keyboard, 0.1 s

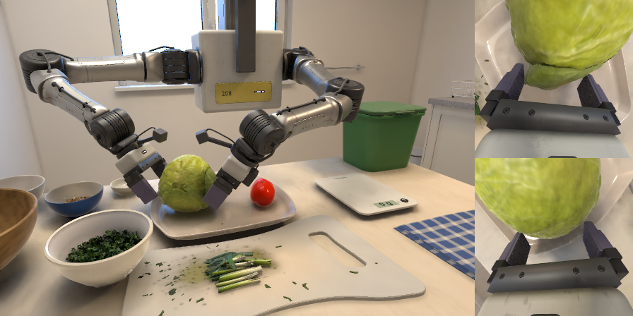R -193 288 659, 57 82 -11, -20 1 -98, 94. L -47 288 631, -56 82 12, 21 0 98, 94. Camera 1214, -1 31 95, 100 2 0

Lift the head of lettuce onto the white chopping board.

R> d3 s1 L> a4 w1
